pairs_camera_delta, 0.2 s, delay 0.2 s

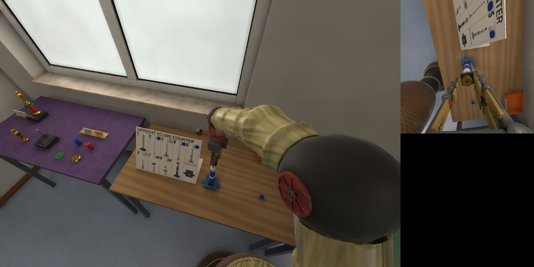R 69 123 784, 1 64 77, 37 -71 60, 35. Camera 991, 0 -64 -76

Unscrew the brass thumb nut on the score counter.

position x=+0 y=+0 z=+0 rotation rx=+0.2 ry=+26.0 rz=+30.9 grip=-16
